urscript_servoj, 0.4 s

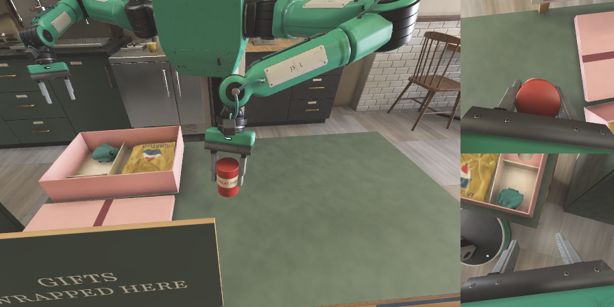R joints 72 112 -84 129 97 -58 -28, 359 -495 218, 30 22 -93, 66 -75 3, 65. L joints 96 46 -112 112 65 -64 73, 602 205 162, 37 -1 -93, -3 -100 0, 55. Torso joints 627. Base. Camera 985 304 541, -77 -18 -61, -21 98 -2
servoj([1.2648, 1.9627, -1.4626, 2.2515, 1.6989, -1.0059, -0.4936]) # right
rq_move(105) # right
servoj([1.6784, 0.7959, -1.9549, 1.9608, 1.1385, -1.1160, 1.2767]) # left
rq_move(127) # left
set_torso([0.627])
set_base([0.000, 0.000, 0.0000])

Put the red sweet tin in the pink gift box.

servoj([1.2664, 1.9642, -1.4588, 2.2521, 1.7026, -1.0100, -0.4943]) # right
servoj([1.7011, 0.6409, -1.9261, 1.9583, 1.1776, -1.1601, 1.3331]) # left
rq_move(150) # left
set_torso([0.626])
set_base([0.000, 0.000, -0.0001])
